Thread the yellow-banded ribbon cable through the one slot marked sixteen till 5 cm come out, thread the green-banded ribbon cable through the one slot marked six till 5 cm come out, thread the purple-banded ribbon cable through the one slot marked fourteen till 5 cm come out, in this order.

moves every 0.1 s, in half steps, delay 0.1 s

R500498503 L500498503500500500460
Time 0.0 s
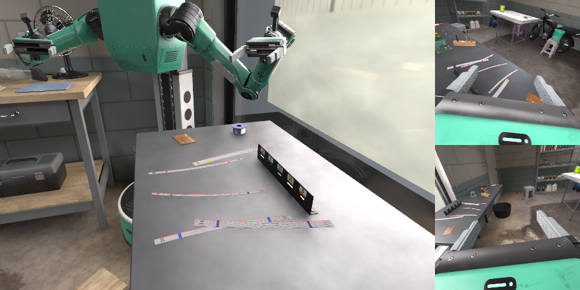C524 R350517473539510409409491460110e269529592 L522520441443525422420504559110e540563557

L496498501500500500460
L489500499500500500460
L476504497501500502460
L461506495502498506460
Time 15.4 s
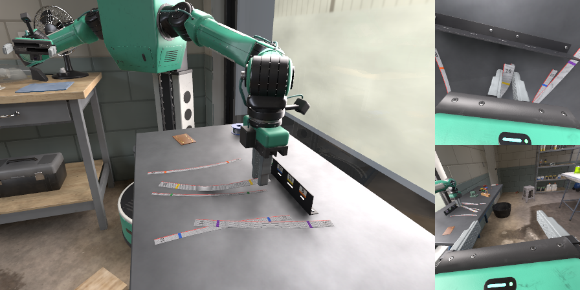C524 R350517472539510409409492460110e269529592 L526575368499600501527501404019e535524461

L527502485
L517498498
L511496504
hold
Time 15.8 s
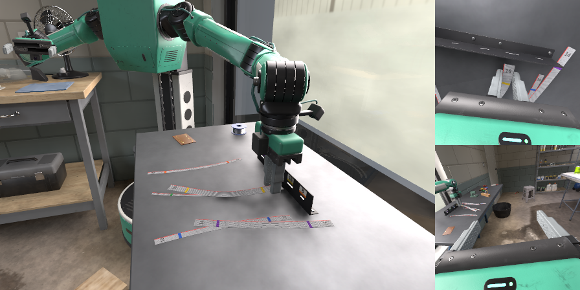C524 R350517473539510409409491460110e269529593 L530576366500600500526500403019e534524459

L503496503
hold
hold
L500498503500502500500
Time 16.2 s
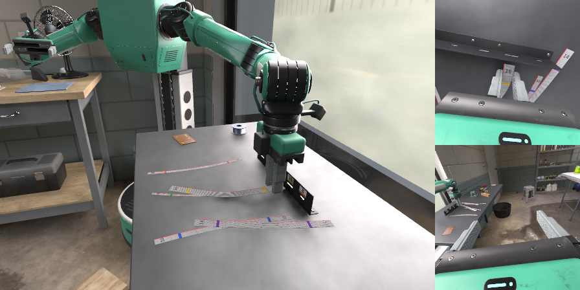C524 R350517473539510409409492460110e269529592 L531576366500600500526500403019e534523459

hold
hold
L504496505
L510494505498498501500
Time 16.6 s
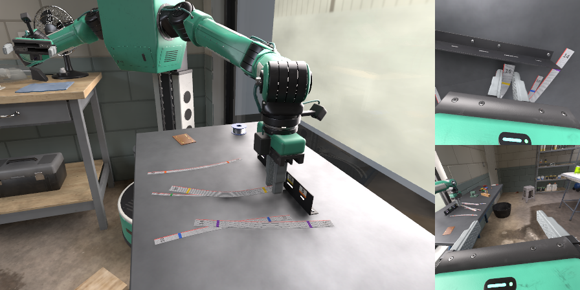C524 R350517473539510409409491460110e269529592 L531576366500600501525500403019e534523459

L514494507
L515496508
L511496506
L508496506
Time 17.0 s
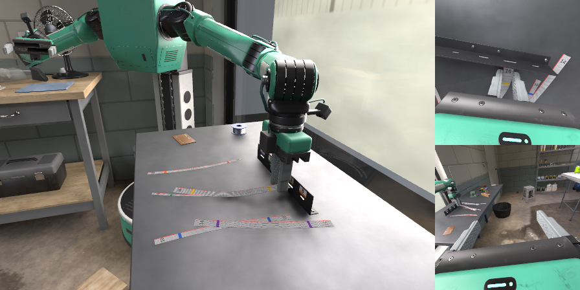C524 R350517473539510409409491460110e269529592 L534576367500600500526500403019e535523460

L507498505
L507498505
hold
hold
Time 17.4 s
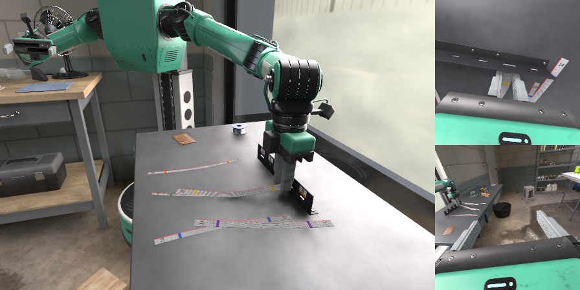C524 R350517473539510409409492460110e269529592 L535576367500600500526500403019e536522461

hold
hold
L504496505
L507496505
L508496506
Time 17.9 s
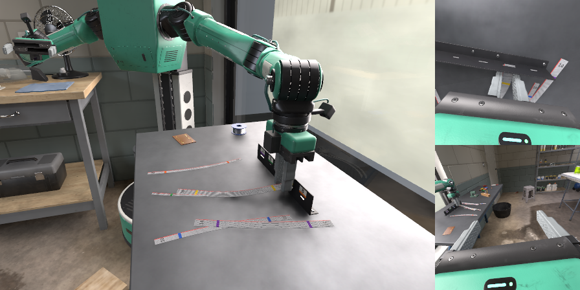C524 R350517473539510409409492460110e269529592 L536576367500600500526500403019e536522461

L505498506
L504498505
L503496503500500500513
L500496503
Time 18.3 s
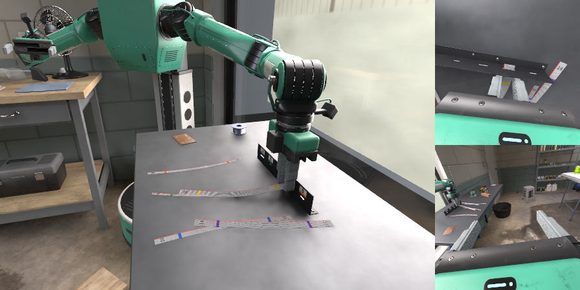C524 R350517473539510409409491460110e269529592 L537576368500600500526500403019e537522461

hold
hold
L500494503
L497486503
L497476503499500498507
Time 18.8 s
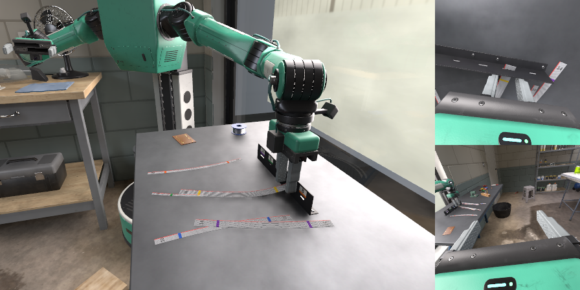C524 R350517473539510409409491460110e269529592 L537576368500600500526500403032e537522461

L497468503
L500462503500500500500
L507466505
L514474507
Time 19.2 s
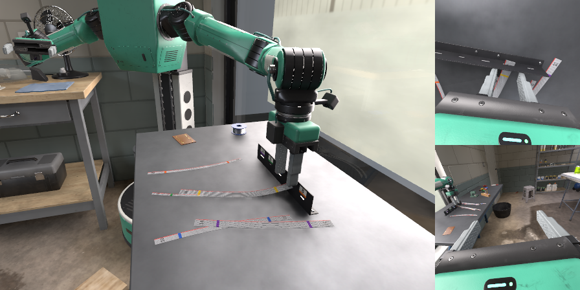C524 R350517473539510409409491460110e269529592 L537570368500600500526500403039e537520461

L525486510
L532494512
L528510510
L518524508
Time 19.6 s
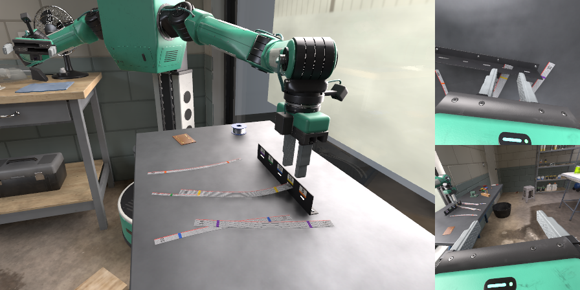C524 R350517473539510409409492460110e269529592 L541567369500600500526500403039e539518462

L507534505
L497534503
L493528501
L494520502
